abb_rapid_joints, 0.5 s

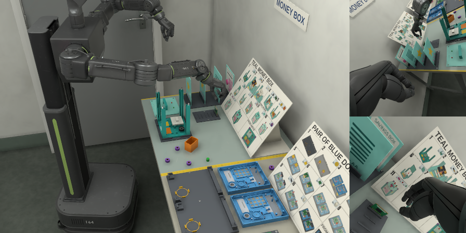R joints 87 11 -106 60 59 -46 51, 694 -25 115, 10 -8 -99, 96 27 8, 10, tips 13 28 104, 20 51 106, 5 51 106, -8 33 55, -18 33 50. L joints 110 92 -99 125 92 -62 6, 426 328 258, 1 0 -100, -88 48 0, 0, tips 11 -32 104, 16 -40 105, 5 -37 60, -8 -34 53, -18 -33 47. Torso joints 728. Base. Camera 581 -1577 1092, -5 82 -58, 100 5 -2
T_ROB_R: MoveAbsJ [87.0,11.3,-105.7,60.2,59.0,-46.2,50.6], vmax, fine, tool0;
T_ROB_R: g_MoveTo 10.5;
T_ROB_R: Set_thumb [12.8,28.2,104.4];
T_ROB_R: Set_index [19.6,51.3,105.5];
T_ROB_R: Set_middle [5.0,51.3,105.6];
T_ROB_R: Set_ring [-8.4,33.4,55.5];
T_ROB_R: Set_little [-18.1,32.7,49.9];
T_ROB_L: MoveAbsJ [110.0,92.3,-99.3,125.4,91.8,-62.0,5.5], vmax, fine, tool0;
T_ROB_L: g_MoveTo 0.0;
T_ROB_L: Set_thumb [10.8,-32.4,104.2];
T_ROB_L: Set_index [16.2,-40.2,104.7];
T_ROB_L: Set_middle [5.2,-36.7,59.6];
T_ROB_L: Set_ring [-8.1,-34.4,53.0];
T_ROB_L: Set_little [-17.7,-33.0,47.4];
Set_torso [728.1];
Set_base [0.0,0.0,0.0];

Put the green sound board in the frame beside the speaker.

T_ROB_R: MoveAbsJ [83.3,8.1,-108.4,54.6,56.8,-41.7,52.7], vmax, fine, tool0;
T_ROB_R: g_MoveTo 11.4;
T_ROB_R: Set_thumb [12.9,27.5,104.6];
T_ROB_R: Set_index [19.7,51.6,105.7];
T_ROB_R: Set_middle [5.0,51.6,105.7];
T_ROB_R: Set_ring [-8.5,33.4,55.7];
T_ROB_R: Set_little [-18.0,32.7,50.2];
T_ROB_L: MoveAbsJ [110.2,92.3,-99.2,125.4,92.0,-62.2,5.5], vmax, fine, tool0;
T_ROB_L: Set_thumb [11.6,-35.7,103.5];
T_ROB_L: Set_index [16.2,-41.6,104.7];
T_ROB_L: Set_middle [5.2,-36.7,59.5];
T_ROB_L: Set_ring [-8.1,-34.4,52.0];
T_ROB_L: Set_little [-17.5,-33.0,47.3];
Set_torso [726.8];
Set_base [0.1,-0.1,0.0];
